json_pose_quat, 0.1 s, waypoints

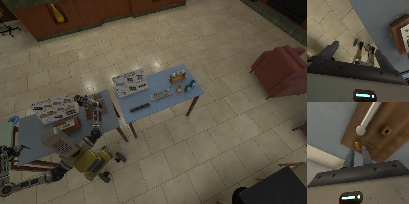R 540 -371 77, 0 0 -100, -96 -27 0, 23. L 400 300 335, 0 0 -100, 20 -98 0, 110. Base. Camera -641 -262 1642, 30 -38 -87, -79 -61 -1
{"right": {"position": [0.540, -0.371, 0.077], "rotation": [0.002, 0.795, -0.606, 0.000], "gripper": 0.023}, "left": {"position": [0.400, 0.300, 0.335], "rotation": [0.001, -0.995, -0.101, -0.002], "gripper": 0.110}, "base": [0.000, 0.000, 0.000]}

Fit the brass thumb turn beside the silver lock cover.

{"right": {"position": [0.540, -0.369, 0.060], "rotation": [0.002, 0.820, -0.573, 0.000]}, "left": {"position": [0.400, 0.299, 0.335], "rotation": [0.002, -0.995, -0.096, 0.001]}}
